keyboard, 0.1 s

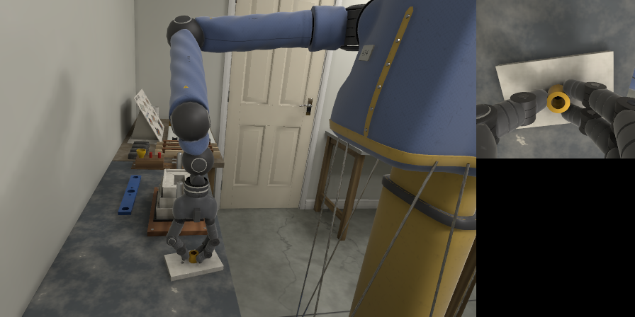R -75 512 685, -1 100 0, 98 1 22, 14, tips 0 -19 176, 15 17 178, -15 18 177. Camera 551, 3 33 94, 100 -9 0

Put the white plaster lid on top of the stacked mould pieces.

> r3 x14
